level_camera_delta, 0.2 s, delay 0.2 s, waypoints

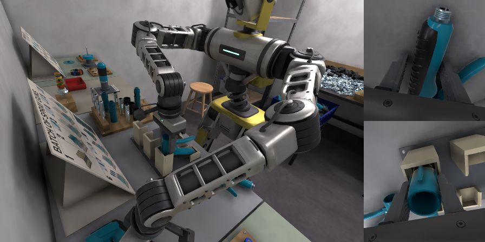R -14 395 447, 1 100 1, -60 0 80, 38. L -64 495 199, -21 97 9, -45 -1 -89, 48. Base. Camera 497, 5 56 83, 100 -8 0

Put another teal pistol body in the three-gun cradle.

R500500500500500500487 L500500500500500500470 B499500500
